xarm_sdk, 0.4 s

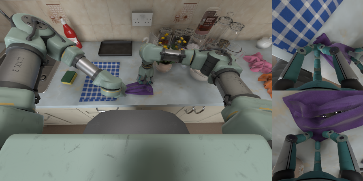R 484 -59 926, 1 -1 -100, 63 78 0, 30, tips 0 -23 146, 20 12 147, -20 12 146. L 405 97 932, 42 -1 -91, 88 -26 40, 0, tips 0 5 147, 2 -4 146, -9 -7 147. Base. Head 0 60. Camera 94 0 1482, 50 0 -87, 0 -100 0
right.set_servo_cartesian([484.4, -59.2, 925.8, 180.0, 0.6, 141.3])
right.set_gripper_position(182)
right.move_thumb(0.0, -23.4, 146.4)
right.move_index(20.2, 11.5, 146.8)
right.move_middle(-19.8, 11.5, 146.5)
left.set_servo_cartesian([404.6, 97.4, 932.3, 156.0, -5.9, 76.4])
left.set_gripper_position(0)
left.move_thumb(0.0, 5.2, 146.8)
left.move_index(2.4, -4.4, 146.2)
left.move_middle(-9.5, -6.5, 146.6)
base.move(0.0, 0.0, 0.0)
head.move(0.1, 60.1)

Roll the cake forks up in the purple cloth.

right.set_servo_cartesian([484.6, -58.9, 921.0, 180.0, 0.5, 141.3])
right.set_gripper_position(190)
right.move_thumb(0.0, -23.9, 146.7)
right.move_index(20.0, 11.9, 147.1)
right.move_middle(-20.4, 11.8, 147.2)
left.set_servo_cartesian([404.5, 97.3, 932.2, 156.0, -5.9, 76.4])
left.set_gripper_position(146)
left.move_thumb(0.0, -16.1, 133.0)
left.move_index(-21.4, 12.1, 124.8)
left.move_middle(16.4, 9.8, 126.8)
